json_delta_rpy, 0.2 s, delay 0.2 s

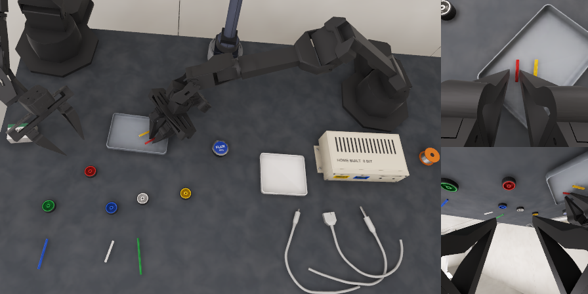R 390 -317 101, 39 67 -63, -86 52 2, 50. L 304 -150 16, 40 -37 -84, -74 -67 -5, 14. Camera 695 -54 844, -43 8 -90, -11 98 14

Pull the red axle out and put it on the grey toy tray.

{"right": {"position": {"x": -2.4, "y": -1.1, "z": 2.0}, "rotation": {"roll": -0.3, "pitch": 0.2, "yaw": 0.3}}}
